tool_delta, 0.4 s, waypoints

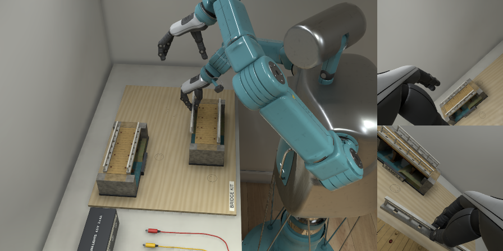R 12 916 1071, 5 100 0, -98 5 19, 0, tips 15 40 125, 21 52 126, 4 55 125. L -15 617 950, 0 100 0, 100 0 -7, 96, tips 15 12 123, 21 -106 124, 4 -106 125. Base. Camera 1909, 0 69 73, 100 0 0

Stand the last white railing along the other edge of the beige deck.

R524478511501500494500t501509497i499493498m500498499 L500500500 B500500500
